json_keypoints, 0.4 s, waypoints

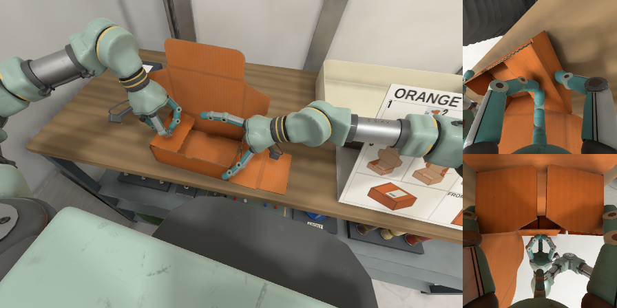R 414 157 926, -5 86 -51, -88 21 43, 142, tips 0 -95 138, 85 49 137, -78 45 142. L 402 314 922, 1 -26 -97, -4 96 -26, 22, tips 0 36 145, 8 -6 135, -8 -6 135. Base. Head 19 55. Camera 93 25 1363, 54 18 -82, 32 -95 0
{"right": {"points": [420.1, 54.1, 987.6, 485.5, 140.2, 891.3, 343.2, 173.9, 961.3], "thumb": [0.0, -95.4, 138.3], "index": [85.4, 49.2, 136.8], "middle": [-77.7, 44.7, 142.2]}, "left": {"points": [401.2, 345.0, 1037.6, 401.0, 333.7, 916.4, 402.7, 293.6, 927.2], "thumb": [0.0, 35.5, 144.7], "index": [8.5, -6.0, 135.4], "middle": [-8.5, -6.0, 135.3]}, "base": [0.0, 0.0, 0.000], "head": [0.325, 0.966]}

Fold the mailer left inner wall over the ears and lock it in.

{"right": {"points": [418.6, 57.4, 986.0, 483.1, 145.2, 890.6, 340.7, 177.0, 961.3], "thumb": [0.0, -89.1, 142.0], "index": [80.3, 45.9, 140.5], "middle": [-77.8, 44.6, 142.4]}, "left": {"points": [403.5, 341.1, 1036.7, 403.6, 338.7, 913.1, 405.4, 281.3, 928.6], "thumb": [0.0, 29.7, 144.3], "index": [24.4, -14.5, 144.7], "middle": [-24.4, -14.5, 144.6]}}
